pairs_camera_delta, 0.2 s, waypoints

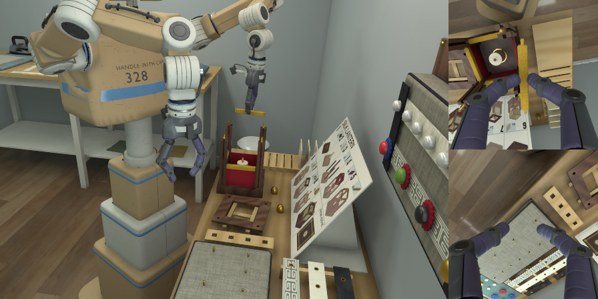R -96 55 838, -4 90 44, 83 -21 51, 36, tips 0 -26 146, 0 26 146. L 87 -138 1247, -11 88 46, 31 -41 86, 6, tips 0 13 145, 0 -10 146. Base. Camera 668, 3 -90 -43

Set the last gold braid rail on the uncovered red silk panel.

R: position x=+0 y=+0 z=+0 grip=+1 thumb thumb_x=+0 thumb_y=-1 thumb_z=+0 index index_x=+0 index_y=+0 index_z=+0 | L: position x=-11 y=+20 z=-10 rotation rx=+0.0 ry=-7.4 rz=-3.1 grip=-6 thumb thumb_x=+0 thumb_y=-12 thumb_z=-5 index index_x=+0 index_y=+18 index_z=-9
